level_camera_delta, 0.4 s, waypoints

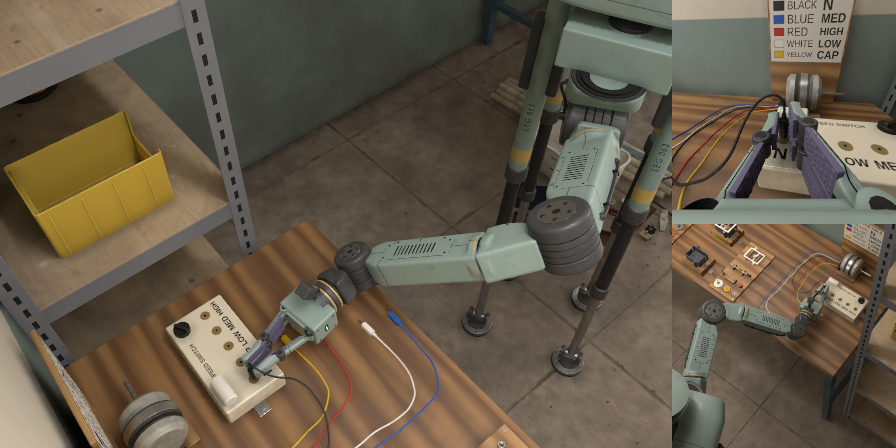R -168 968 516, -69 9 -72, -72 0 69, 11. Camera 1042, -3 77 64, 100 4 0

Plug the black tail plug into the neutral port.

R500512500501501499490
